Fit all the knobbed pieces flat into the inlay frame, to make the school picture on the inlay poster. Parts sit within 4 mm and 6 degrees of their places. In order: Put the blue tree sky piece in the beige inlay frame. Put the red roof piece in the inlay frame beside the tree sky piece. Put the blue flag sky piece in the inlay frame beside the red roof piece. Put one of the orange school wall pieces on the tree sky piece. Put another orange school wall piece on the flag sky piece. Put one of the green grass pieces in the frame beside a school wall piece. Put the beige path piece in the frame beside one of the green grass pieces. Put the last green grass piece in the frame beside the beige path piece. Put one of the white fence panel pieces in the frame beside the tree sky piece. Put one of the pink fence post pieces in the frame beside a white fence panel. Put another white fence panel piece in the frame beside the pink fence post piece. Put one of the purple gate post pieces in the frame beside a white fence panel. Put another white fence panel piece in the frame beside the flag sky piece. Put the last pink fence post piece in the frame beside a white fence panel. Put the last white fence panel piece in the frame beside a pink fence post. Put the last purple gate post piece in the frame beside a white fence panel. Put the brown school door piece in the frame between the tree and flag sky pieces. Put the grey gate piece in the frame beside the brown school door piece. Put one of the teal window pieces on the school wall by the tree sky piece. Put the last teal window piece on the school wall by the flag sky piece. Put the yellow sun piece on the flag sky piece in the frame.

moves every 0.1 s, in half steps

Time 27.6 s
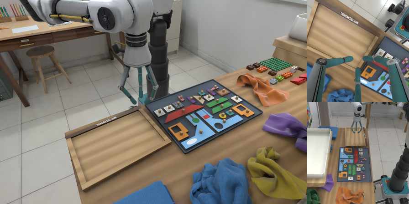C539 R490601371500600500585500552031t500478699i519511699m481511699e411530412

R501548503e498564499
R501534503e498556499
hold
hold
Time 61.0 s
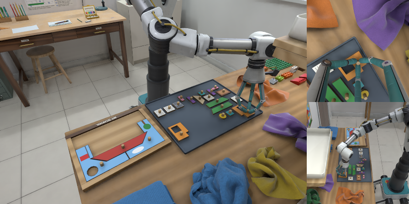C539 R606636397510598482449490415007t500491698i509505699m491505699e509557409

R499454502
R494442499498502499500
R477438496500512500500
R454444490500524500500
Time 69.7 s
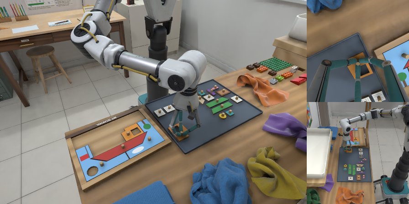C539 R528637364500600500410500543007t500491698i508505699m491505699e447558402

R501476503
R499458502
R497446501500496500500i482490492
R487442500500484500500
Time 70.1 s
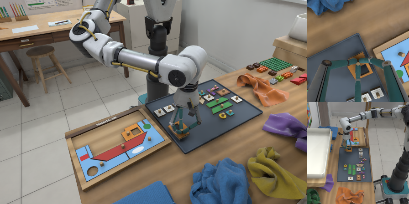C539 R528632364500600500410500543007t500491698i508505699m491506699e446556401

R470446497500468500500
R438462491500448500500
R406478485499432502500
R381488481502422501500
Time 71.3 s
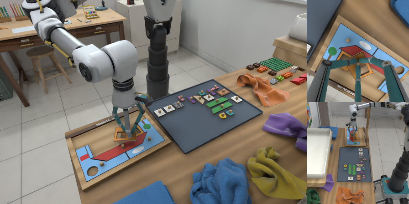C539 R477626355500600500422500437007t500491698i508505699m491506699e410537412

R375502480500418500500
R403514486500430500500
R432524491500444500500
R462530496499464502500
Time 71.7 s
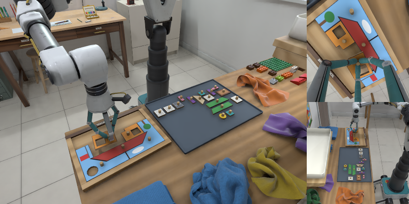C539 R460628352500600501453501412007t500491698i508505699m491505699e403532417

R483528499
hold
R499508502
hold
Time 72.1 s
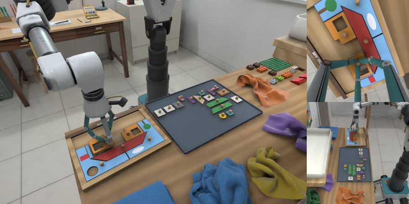C539 R458631352499600500460500408007t500491698i508505699m491505699e403533417

R501498503498500499500
hold
hold
hold
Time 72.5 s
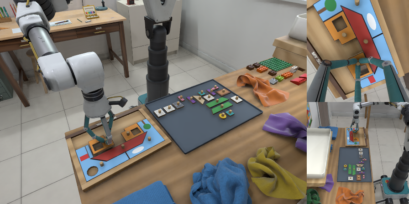C539 R458632352500600500460500408007t500491698i508505699m491505699e402532417

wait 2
R501498503
R502502505497500501500
R501506507495500502500
R501508507
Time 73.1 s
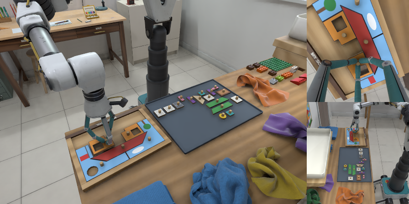C539 R458632352499600498460498408007t500491698i508505699m491505699e402532417

R501508507
R500508504
R501508503
R500506500500498500500
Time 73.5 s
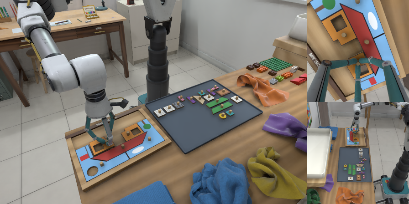C539 R458634352499600498460497408007t500491698i508505699m491505699e402533417

R499506497t500510497m519490492
R497504497
R499502497500498500500
hold
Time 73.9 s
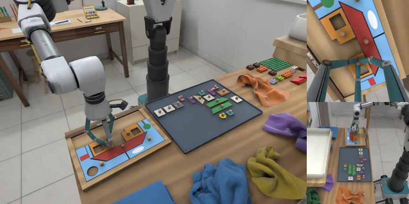C539 R457635351499600498461498408007t500491698i508505699m491505699e402533417

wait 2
R499496502t500508497i486494494m514493494
Rt500503499i495498498m505498498
R501494503t500499500i501500500m499500500
R501492503t500499500i501500500m499501500
R501480503t500498500i501501500m499501500
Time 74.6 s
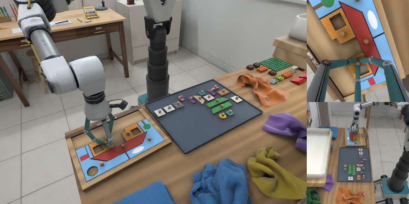C539 R457635351499600498462498408011t500489699i510506699m489506699e402533417

R505468504t500498500i502501500m498501500
R519456511500504500500t500496500i503502500m497501500
R539454520500510500500i503502500m498501500
R571464532500516500500t500497500i503502500m498501500
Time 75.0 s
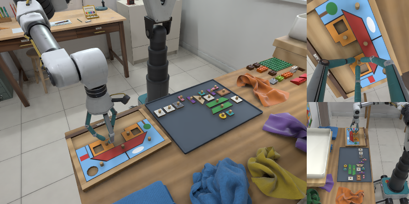C539 R461629353499600498459498409018t500485699i513508699m487508699e402532417

R601476544500520500500
R622488556500522500500t500498500
R633494561500522500500t500499501
R636496562500522500500t500499501
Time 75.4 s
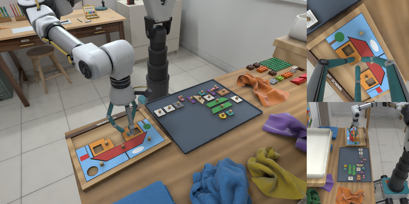C539 R479627361499600498449498414021t500483699i514509699m486508699e407536414

R638496563500522500500
R640496564501522498500
R640496564501522498500
R639498566501522498500
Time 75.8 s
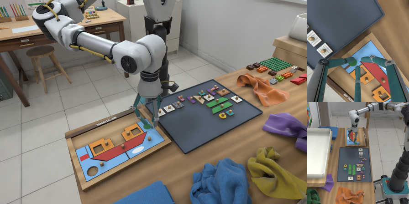C539 R501627370499600498439498421021t500483700i514509699m486508699e418544408

R639498566500522500500
R638496563500522500500
R637496565500522500500
R638496563501522498500
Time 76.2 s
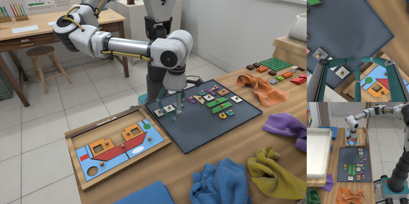C539 R522627380499600499430498429021t500483700i514509699m486508699e434552403

R638496563501522498500
R640498564501522498500
R638498563500522500500
R639498566500522500500
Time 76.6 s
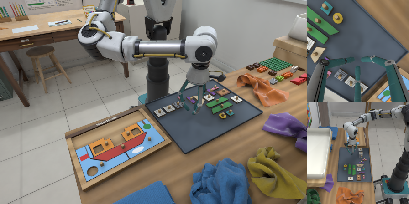C539 R544627390499600500422499438021t500483700i514509699m486508699e453558400

R637496565500522500500
R639496566500522500500
R636500564498522499500
R630510562499522497500
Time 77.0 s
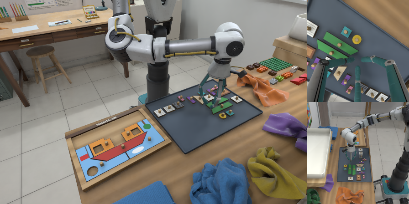C539 R565628399499600500415499448021t500483700i514509699m486508699e475561401

R618520554499522497500
R588528543501518498500e582524528
R557528528501514498500
R530520516
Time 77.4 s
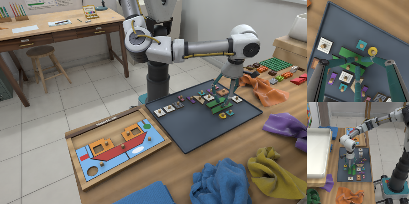C539 R579632405499600501410500456021t500483700i514509699m486508699e489564405

hold
hold
hold
hold
R501512503t500503500i498499501m501499501
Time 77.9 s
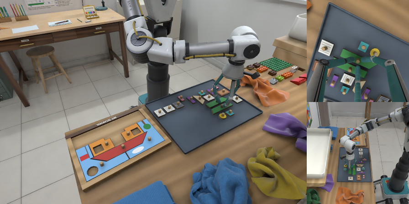C539 R580633406500600500410500457021t500483700i514509699m486508699e491565406

R501524503t500505500i496498501m503498501
R501526503t500505500i496497500m504498500
R501518503t500505500i495497500m505497500
Rt500503499i496497498m504498498
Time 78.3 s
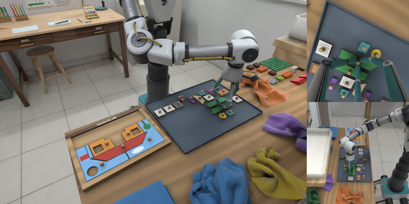C539 R580636406500600500410500457011t500489700i510506700m489506700e491566407

R499504502t500507497i490494496m510495496
Rt500512495i484491493m516491493
R499498502t500514494i481489491m519489492
R499488502
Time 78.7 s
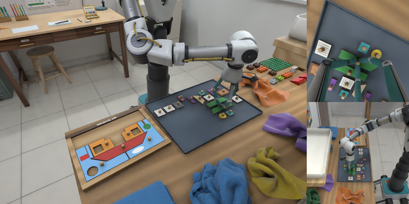C539 R580637406500600500410500457007t500491698i508505699m491505699e490567407

R499476502t500513495i482490492
R499460502
R495448502
R474444499
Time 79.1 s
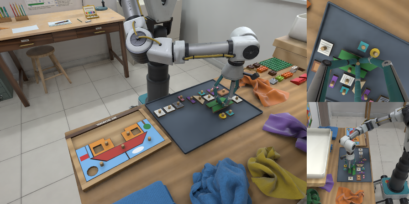C539 R580632406500600500410500457007t500491698i508505699m491505699e490565406

R448448494
R414462487499498502500
R388476484
R370488480e373498488
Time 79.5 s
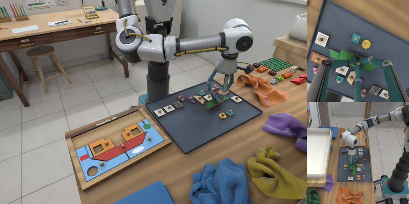C539 R569626404500600500410500457007t500491698i508505699m491505699e480563402

R362494481e364498495
R358498479500498500500
R358498479
R358498479
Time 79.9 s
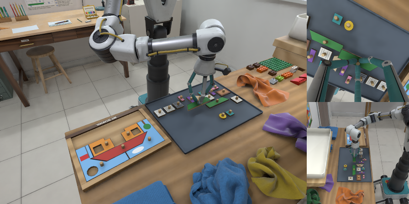C539 R547626400501600500410500456007t500491698i508505699m491505699e458562402

R360496480501498503500
R360498480
R360496480501498503500
R359498482
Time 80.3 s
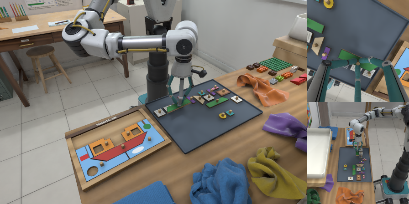C539 R525626396500600500411500455007t500491698i508505699m491505699e436556404

R358496479500498500500
R358496479
R358498479
R360496480502498501500
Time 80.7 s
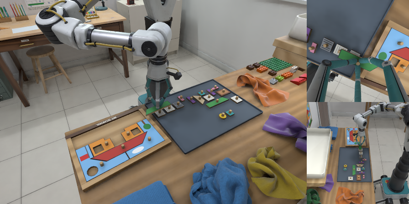C539 R503626393500600500411500454007t500491698i508505699m491505699e416546411

R360496480
R366498480499498502500
R377502481499498502500
R405514487t500512496i481491492
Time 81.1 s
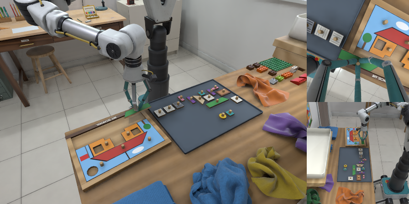C539 R481626389500600500412500453007t500491698i508505699m491505699e400533419

R434524490
R464530497
R483528499
R495520502
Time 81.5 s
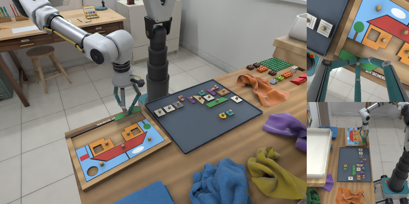C539 R473630388500600500412500453007t500491698i508505699m491505699e396529422

hold
R501502503
hold
hold
R501498503498498499500
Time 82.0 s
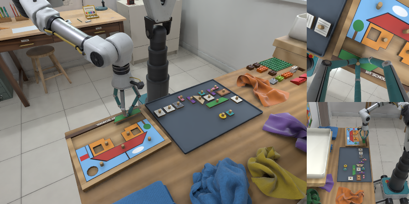C539 R473632388500600500412500453007t500491698i508505699m491505699e396529422

R503502503499494502500
R503506503498492504500
R503508503
R501508503
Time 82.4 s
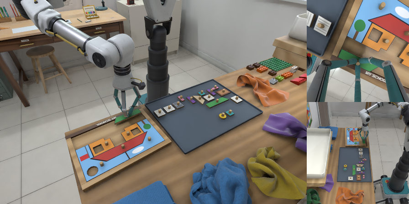C539 R473633388498600500413498450007t500491698i508505699m491505699e397530422

R500508504
R500508504
R501508507
R501506507
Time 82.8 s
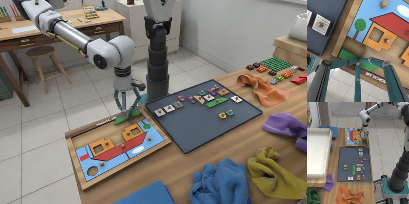C539 R473635388498600499414498450007t500491698i508505699m491505699e397531422

R502504510
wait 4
Rt500506498i491495496m510494496
R501496503t500499500i500500501m500500501
Ri501500500m499500500
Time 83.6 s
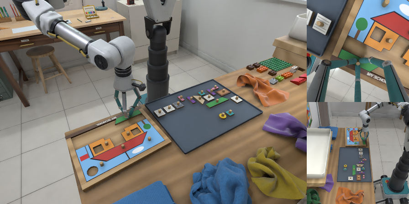C539 R473635389498600499414498450009t500490698i509506700m490506699e397531422

R501492503t500498500i501501500m499501500
R501482503t500498500i501501499m498501499
R505468504t500498500i502501500
R517458510t500498500i503502500m497501500
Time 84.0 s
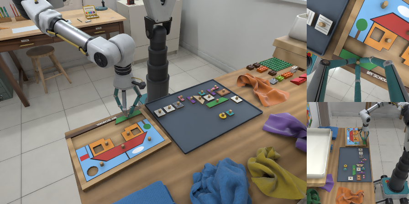C539 R473632389498600499413498450014t500487698i511507699m488507699e397530422

R536454517t500497500i504502500m498502500
R567464526t500497500
R593478536t500497501m499501501
R613490545
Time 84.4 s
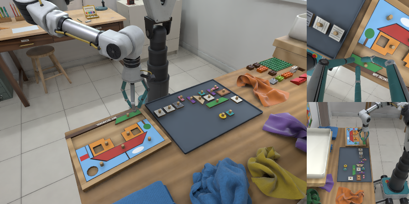C539 R483628393498600500414498450021t500484699i514509699m486508699e400534419

R625494548
R629496550501500498500
R631496551
R630496553
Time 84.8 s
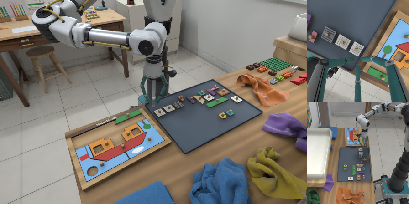C539 R503627400499600500414499450021t500483699i514509699m485508700e414547412

R630496553
R630498553
R631498551
R630498553
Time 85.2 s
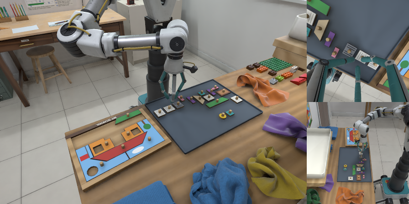C539 R523627408499600500414499450021t500483699i514509699m485508700e433559407

R631496551
R630496553
R628500552499500497500
R623510549
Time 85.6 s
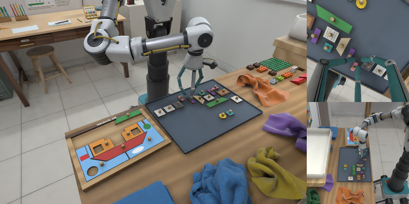C539 R544627416499600500413499450021t500483699i514509699m485508700e454566405

R609520545
R584526534
R555528523
R529520513
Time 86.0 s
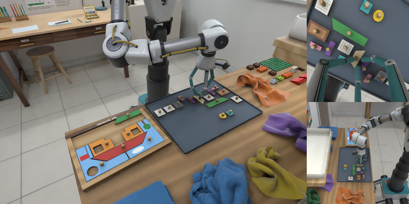C539 R556632421500600500413500450021t500483699i514509699m485508700e469570406

hold
hold
hold
hold
R501512503t500502500i499499501m503498500
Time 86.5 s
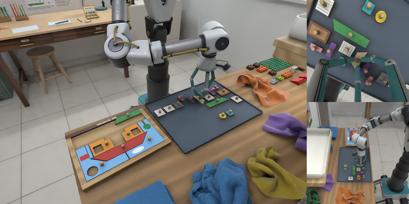C539 R557633421500600500413500450021t500483699i514509699m485508700e470570407

R501524503t500505500i497498501m505497500
R501526503
R501520503t500505500i495497500m504498500
Rt500502500i496498499m503498499
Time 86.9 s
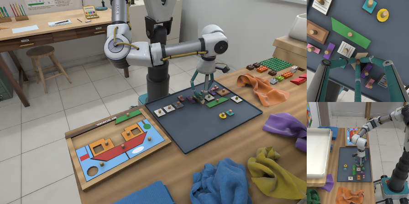C539 R557636421500600500414500450011t500488699i511506700m490506700e470571407

R501504503t500507498i490494496m510494496
Rt500512495i484490492m517490492
R501496503t500515494i481489491m519489491
R501488503t500511495i485491493m516492493
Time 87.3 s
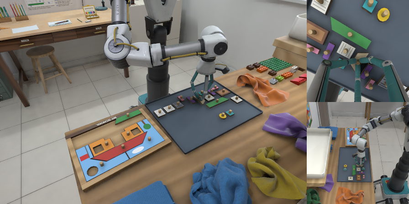C539 R557637421500600500414500450007t500490699i509505699m492504699e470572408

R501476503t500508497i488493495m512493495
R499460502
R494448499500504500500
R474444490500518500500m513494495
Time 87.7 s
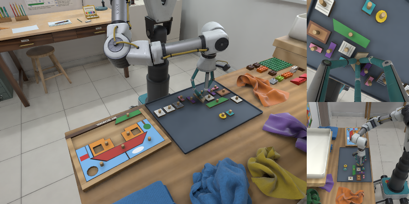C539 R557632421500600500413500450007t500490698i509505699m492504699e470570406

R450448479500530500500e448472483
R416464466499542502500e412462480
R391478455500548500500
R375490447500552500500
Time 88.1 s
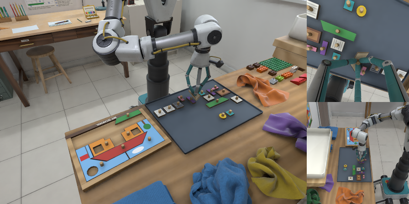C539 R547626417500600500405500467007t500490698i509505699m492504699e459565404

R367496444502554501500
R366496443502554501500
R364498442501554503500
R363496444499552502500
